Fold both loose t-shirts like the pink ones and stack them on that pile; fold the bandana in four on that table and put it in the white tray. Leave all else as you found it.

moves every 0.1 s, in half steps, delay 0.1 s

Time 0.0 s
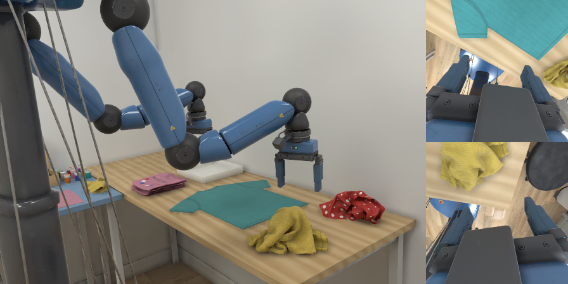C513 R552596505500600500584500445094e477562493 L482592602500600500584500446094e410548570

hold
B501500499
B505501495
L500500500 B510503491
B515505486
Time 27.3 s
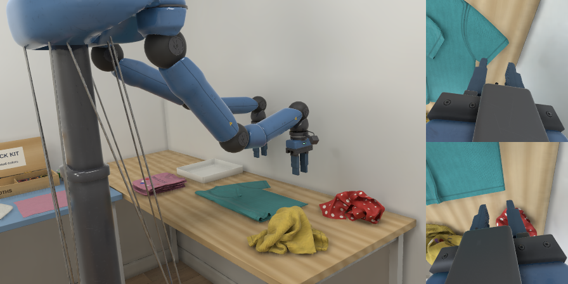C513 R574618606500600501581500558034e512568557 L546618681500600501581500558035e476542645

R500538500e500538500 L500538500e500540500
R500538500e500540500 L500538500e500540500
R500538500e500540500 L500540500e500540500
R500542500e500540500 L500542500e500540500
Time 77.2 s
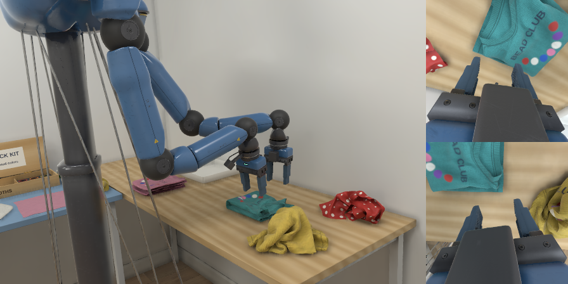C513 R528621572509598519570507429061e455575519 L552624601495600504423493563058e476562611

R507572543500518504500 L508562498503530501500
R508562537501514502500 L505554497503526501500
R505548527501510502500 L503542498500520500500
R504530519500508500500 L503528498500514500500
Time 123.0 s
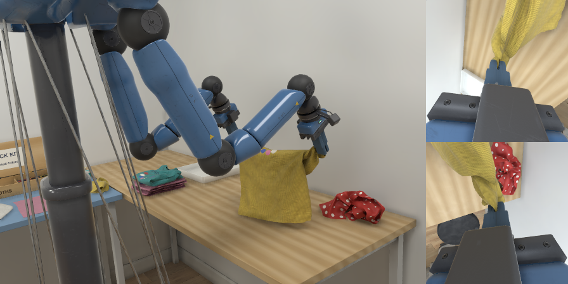C513 R580580545535588532566452559004e497567492 L517580620535589530434546441003e436574578

R508448533510504489500 L502448559512504488500
R510450536510504489500 L505450560512504488500
R510454536510504489500 L505454560512504488500
R511460538509504488500 L507458559511504487500
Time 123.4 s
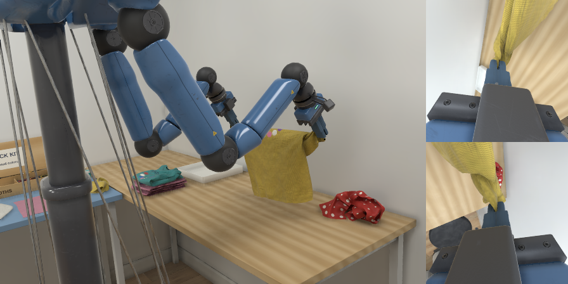C513 R582569552544582536563443553004e499565495 L518569633543583536437556447003e439573582

R513462539509506488500 L507464559509504488500
R512468540509506488500 L510468559510504489500
R512472540510504489500 L511472561510504489500
R514476543507502491500 L513476562508502490500
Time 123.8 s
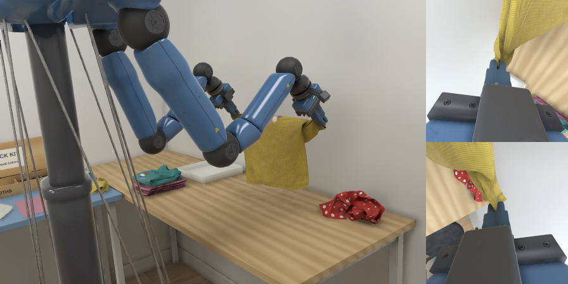C513 R584562561552575540560434546004e500563499 L520561646551576540440565454003e442571588

R518478543505502492500 L513478562506502494500
R520480546505502492500 L516478563506502494500
R525480550505502492500 L520480565506500494500
R529480553504502495500 L523482566506500494500
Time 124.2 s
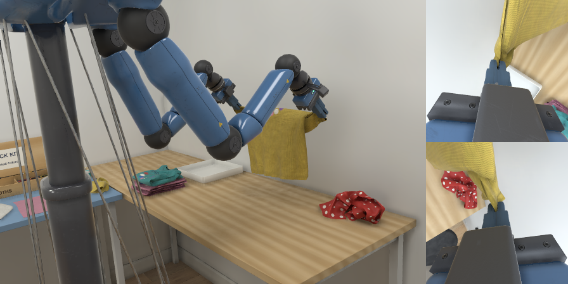C513 R588557572556571543556429543004e503560505 L524557660556571542443570458003e446569595

R530482554504502495500 L526482568506500494500
R533484555505502492500 L529484569506500494500
R535486559505504492500 L529484569506500494500
R538488561503504494500 L530486571506500494500
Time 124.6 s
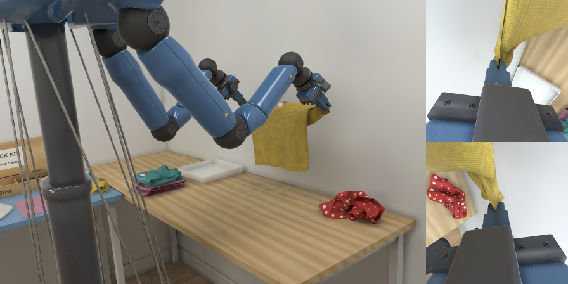C513 R595553585560567544554426540004e507554512 L530553675560567544446574461003e451564603

R538490561503502494500 L535490570506500494500
R537492555503502494500 L531494565504500495500
R533494548504502495500 L528494555504500495500
R526496536504502495500 L523494542
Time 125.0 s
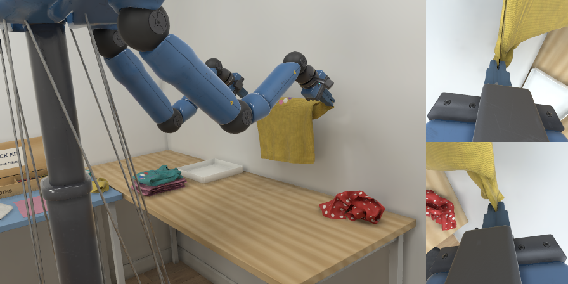C513 R602551599563563545552423537004e512546520 L537551689563563545448577463003e455558612

R520498523 L513496530503498498500
R511498507 L505498516
hold
R503500494499502498500
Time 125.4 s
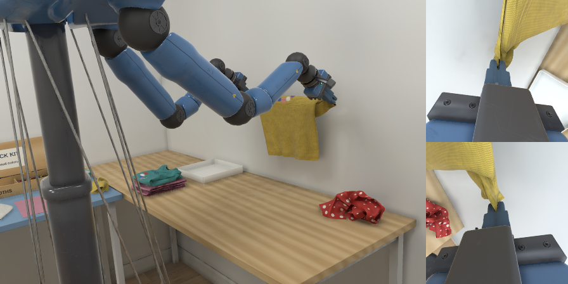C513 R605551604564562546550421536004e514541524 L541551695564562546450579464003e458555616

R503502494
hold
hold
hold
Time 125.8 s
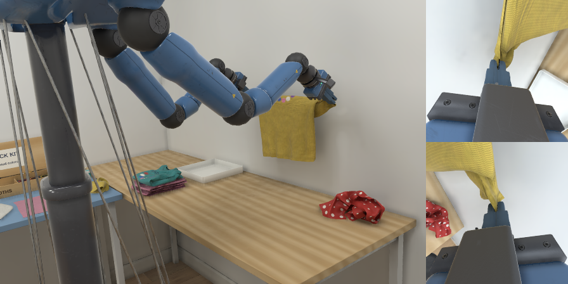C513 R605551604564561546550421536004e514541524 L541550695564562546450579464003e458555616

hold
hold
hold
hold
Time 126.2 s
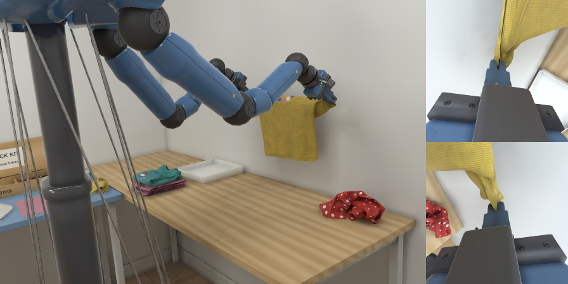C513 R605551604564561546550421536004e514541524 L541550695564562546450579464003e458555616

hold
hold
hold
hold
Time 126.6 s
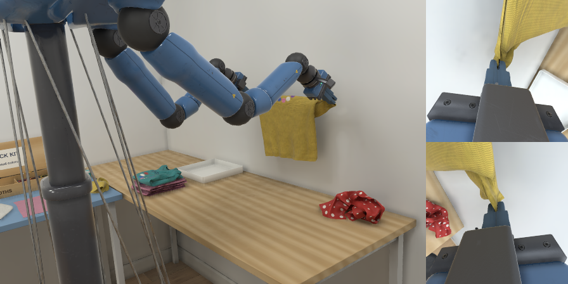C513 R605551604564561546550421536004e514541524 L541550695564562546450579464003e458555616

hold
hold
hold
hold
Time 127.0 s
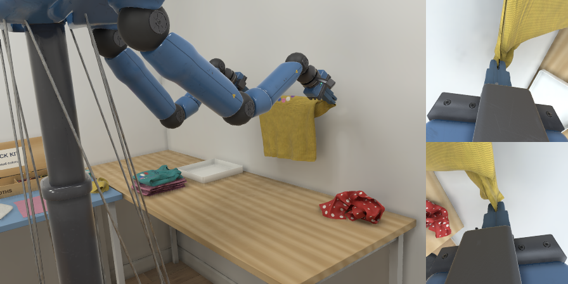C513 R605551604564561546550421536004e514541524 L541550695564562546450579464003e458555616

hold
hold
hold
hold
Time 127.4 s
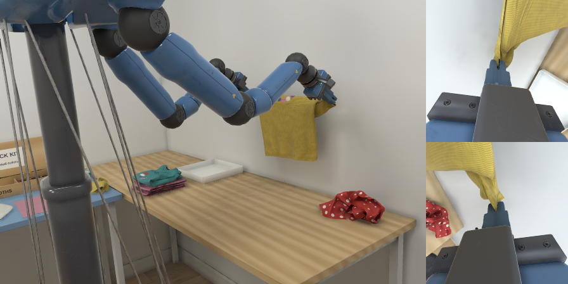C513 R605551604564561546550421536004e514541524 L541550695564562546450579464003e458555616

hold
hold
hold
hold
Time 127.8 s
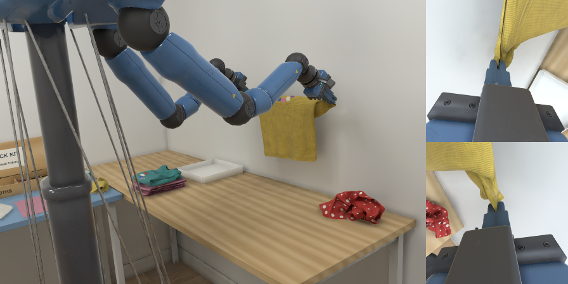C513 R605551604564561546550421536004e514541524 L541550695564562546450579464003e458555616

R501516495 L497518499
R501534495498502501500 L498536497
R501554495497502502500 L500552496499500503500
R501564495497500502500 L500564496498500504500
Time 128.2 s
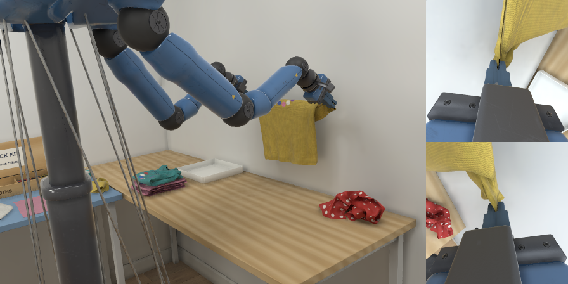C513 R605555604564562546551422536004e513541523 L541556694564562545449578464003e457556615

R500570496498500504500 L500570496498498504500
R500570496498502504500 L500568496498498504500
R500566496497502502500 L500566496
R499562494497500502500 L500564496499500503500
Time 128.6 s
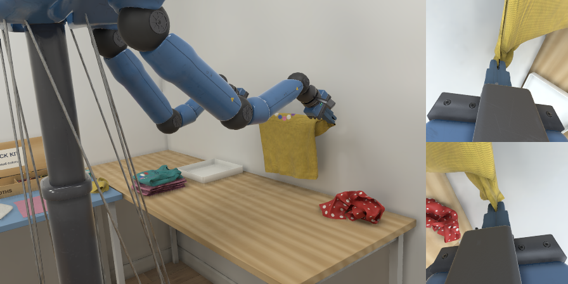C513 R605570604562565544553424537004e512543522 L541570693562565544447576462003e455559612

R499558494496500505500 L498560497499500505500
R498556492496502505500 L494556494497498506500
R491554489495502508500 L488554488495498508500
R480554482493500509500 L479552484494500510500
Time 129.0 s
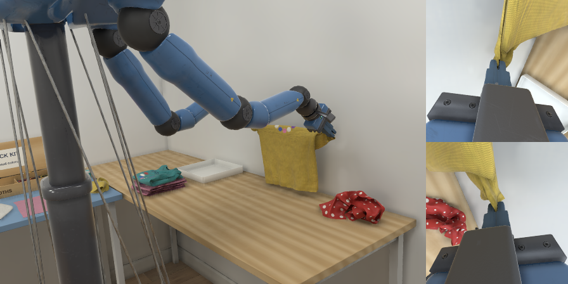C513 R604583604560568543555426539004e512543522 L540583693560568543445574460003e453560610

R469550472492500510500 L467548475493500511500
R458546464491500512500 L456548468493500511500
R452544461491502512500 L449546465493500511500
R451546460493502511500 L448546463493498511500
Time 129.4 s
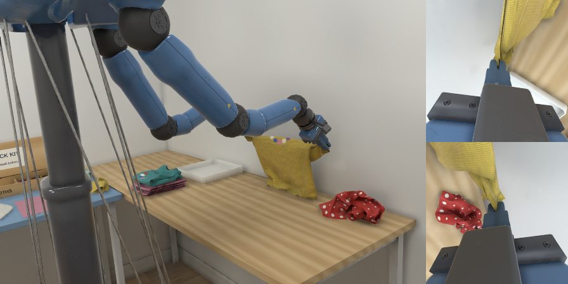C513 R597593599554575539561433543004e509548520 L533593687555574539440567457003e450563606

R454548462493500511500 L451548464493498511500
R459550466490500511500 L456550468491500512500
R460554468490500511500 L459552471492500514500
R463558469491500512500 L460556472494500513500
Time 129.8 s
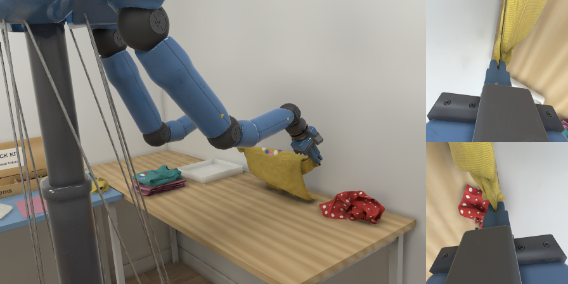C513 R587603592548581534565441547004e503555515 L523604680548581534435559453003e444568601

R463558469491500512500 L460558472493500511500
R463558469491502512500 L460556472493500511500
R462556467492502510500 L459556471493500511500
R462554467492500510500 L459554471493500511500
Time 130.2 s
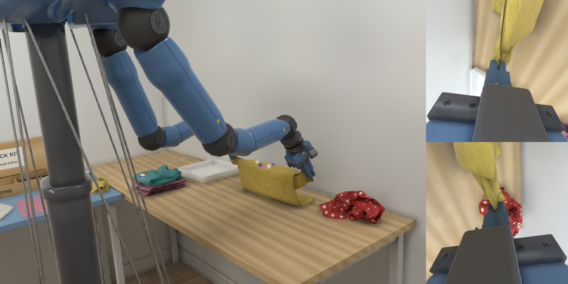C513 R579616586541586529570449550004e500559511 L515616674542586530430551450003e440570596

R459550466491500512500 L458548469492498514500
R459544466491500512500 L457542470492498514500
R458536464491500512500 L456536468493500511500
R455528464491502512500 L453528467493500511500
